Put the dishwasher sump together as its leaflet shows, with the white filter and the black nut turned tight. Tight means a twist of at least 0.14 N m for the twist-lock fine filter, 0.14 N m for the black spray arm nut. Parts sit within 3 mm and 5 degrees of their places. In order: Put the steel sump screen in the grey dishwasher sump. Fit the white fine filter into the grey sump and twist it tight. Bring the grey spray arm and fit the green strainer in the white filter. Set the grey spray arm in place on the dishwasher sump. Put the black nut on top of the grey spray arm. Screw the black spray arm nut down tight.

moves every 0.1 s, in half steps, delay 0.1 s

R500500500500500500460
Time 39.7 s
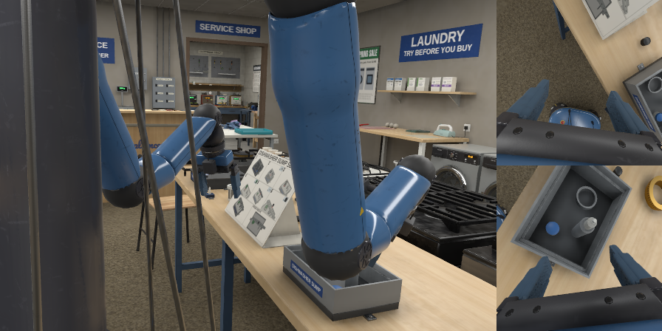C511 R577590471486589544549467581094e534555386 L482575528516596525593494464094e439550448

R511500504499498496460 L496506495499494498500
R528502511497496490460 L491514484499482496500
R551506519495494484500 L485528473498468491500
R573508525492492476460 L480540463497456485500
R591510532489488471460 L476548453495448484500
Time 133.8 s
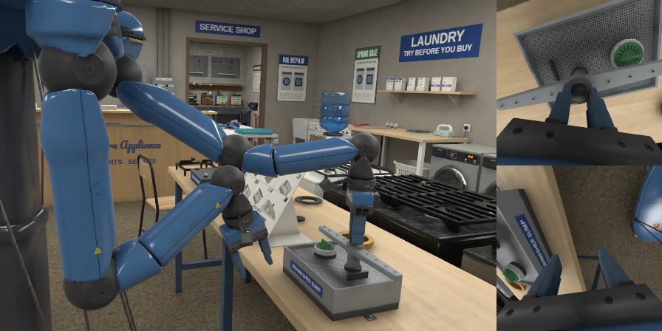C511 R508603469529593524412536470060e434585411 L571591486500600500519500598028e492540501

L495498504500604500500
L495498504500604500500
L495498504500604500500
L496498505500604500500
L496498505500604500500
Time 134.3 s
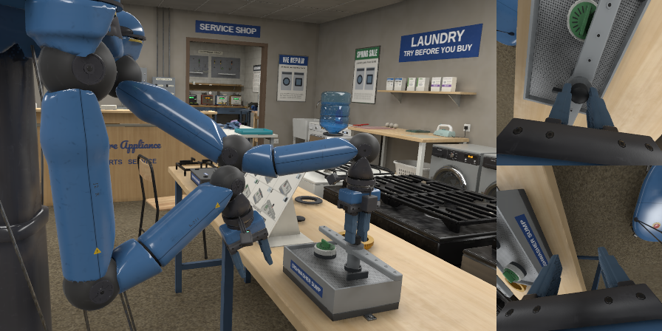C511 R508603469529593524412536470060e434585411 L570591486500600499593500537028e492540501

L498498504502604499500
L499498506502604499500
L499498506502604499500
L499498506502604499500
L499498506502586499500
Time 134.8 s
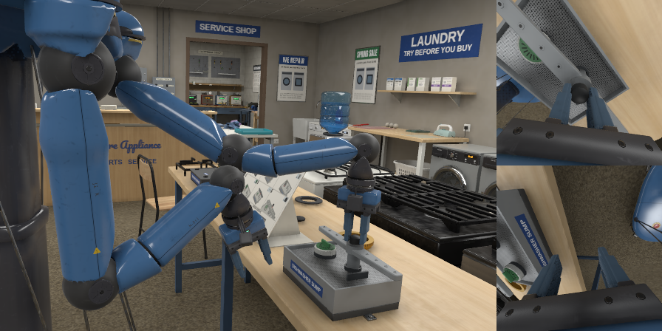C511 R508603469530593524412536470060e434585411 L570591486500600500581500441028e492540501

L501498504500546500500
hold
hold
L500500500500500500500
hold
hold
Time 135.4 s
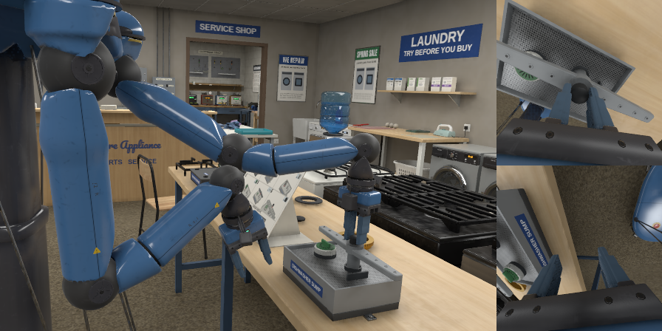C511 R508603469530593524412536470060e434585411 L570591486499600500559500419028e492540501

hold
L500500503500500500512
hold
hold
L500500500
hold
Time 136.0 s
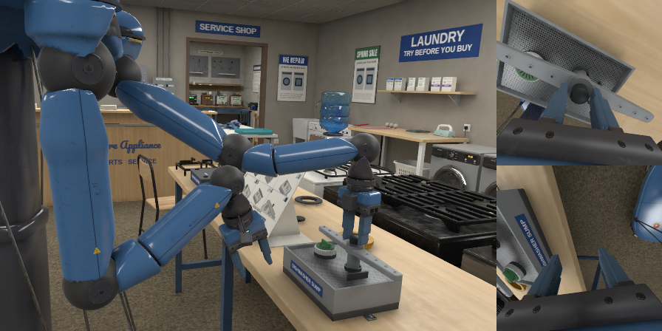C511 R508603469530593524412536470060e434585411 L570591486499600500559500419040e492540501

L500498500502470499500
L500498503502428499500
L500498503500404500500
L500498503500396500500
L500498500500396500500
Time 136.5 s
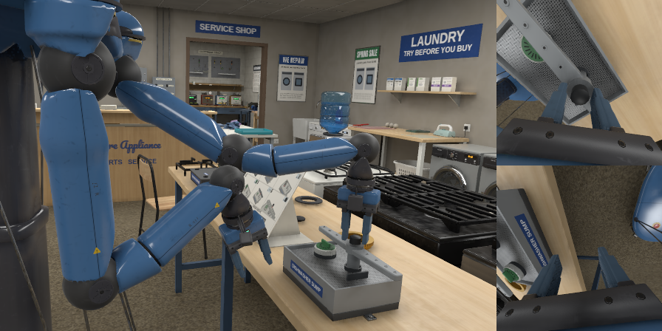C511 R508603469530593524412536470060e434585411 L570591487500600500593500463040e492540501

L500500500500396500500
L500500500500396500500
L500498500500396500500
L500498500500396500500
L500500500500396500500
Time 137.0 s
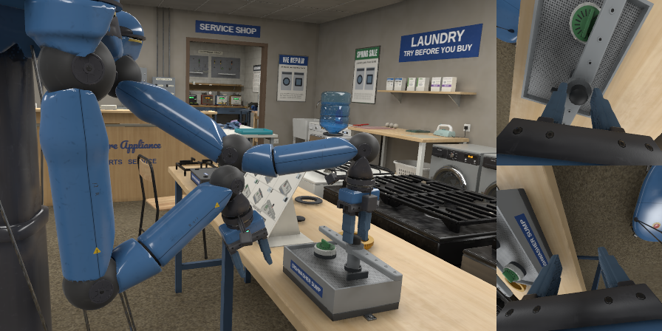C511 R508603469530593524412536470060e434585411 L570591487500600500581500559040e492540501

L500500500500396500500
L499500498500396500500
L499498498500396500500
L498498501500396500500
L498498501500398500500
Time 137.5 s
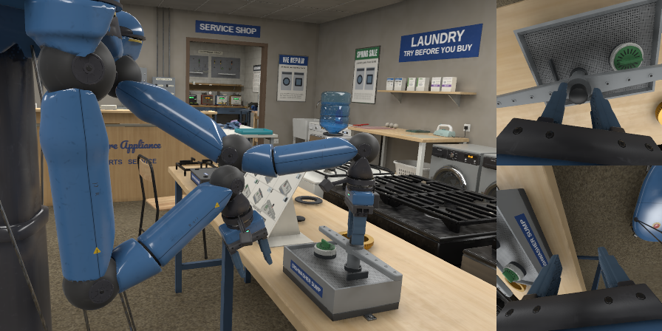C511 R508603469530593524412536470060e434585411 L570591487500600500494500600040e492540501

L500500500500396500500
L500500500500396500500
L500500500500396500500
L500500500500396500500
L500498500499396498500
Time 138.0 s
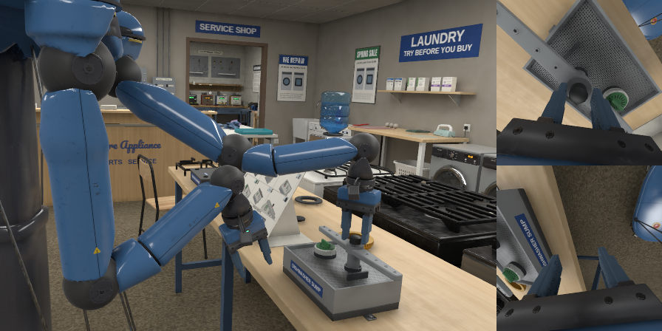C511 R508603469530593524412536470060e434585411 L570591487500600500412500548040e492540501

L500498500499396498500
L498500501498396501500
L500500500500396500500
L500500500500398500500
L499500498500424500500
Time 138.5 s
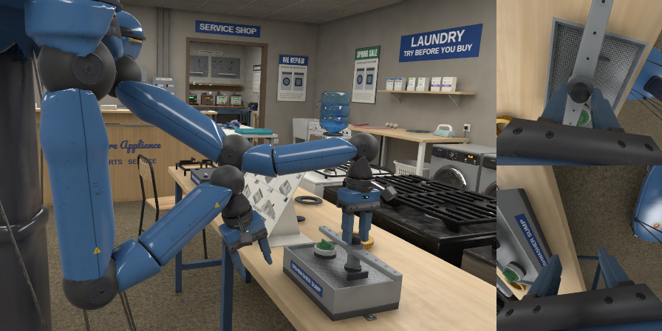C511 R508603469530593524412536470060e434585411 L570591487500600500412500452040e492540502

L500498500500466500500
hold
L500498500500500500478
hold
hold
hold
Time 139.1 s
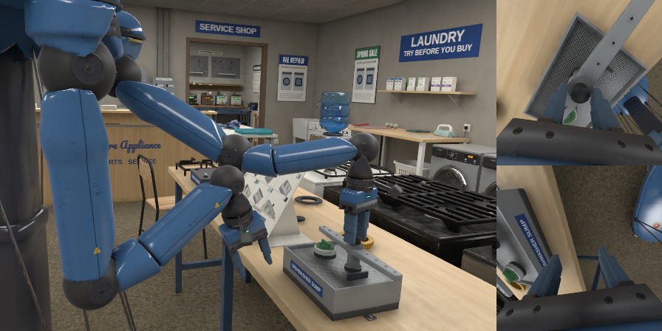C511 R508603469530593524412536470060e434585411 L570591487500600500427500432040e492540501

hold
hold
hold
L501500502500528500500
L501500502500568500500
L500500500500592500500
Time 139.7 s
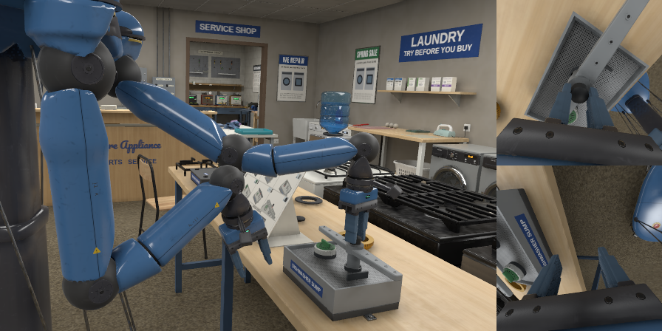C511 R508603469530593524412536470060e434585411 L570591486500600500421500439028e492540501

L500500500500600500500
L500500500500600500500
L498500501500600500500
L498500501500600500500
L498500501500600500500
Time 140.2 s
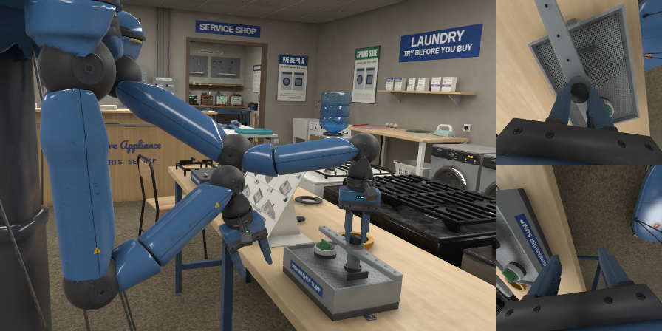C511 R508603469530593524412536470060e434585411 L570591487500600500404500527028e492540501

L498500501499600498500
L498500501500600500500
L497500502500600500500
L497500502500600500500
L497500502500600500500
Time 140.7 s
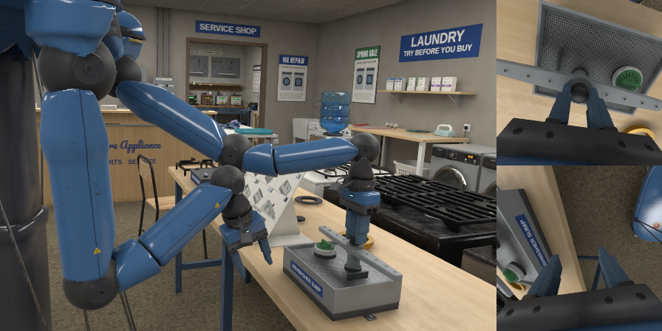C511 R508603469530593524412536470060e434585411 L570591486500600500467500594028e492540501

L497500502500600500500
L497500502500600500500
L495500504500600500500
L495500504500600500500
L496500505501600502500
